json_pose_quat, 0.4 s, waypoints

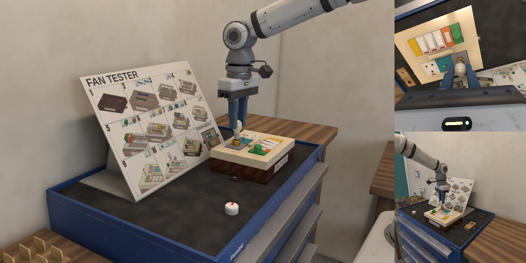R 518 58 128, -1 1 -100, 12 99 0, 24. Camera 48 828 389, 59 -75 -30, -78 -62 1
{"arm": {"position": [0.518, 0.058, 0.128], "rotation": [0.006, -0.059, -0.998, -0.002], "gripper": 0.024}}

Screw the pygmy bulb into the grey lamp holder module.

{"arm": {"position": [0.518, 0.058, 0.114], "rotation": [0.002, -0.059, -0.998, -0.004], "gripper": 0.020}}
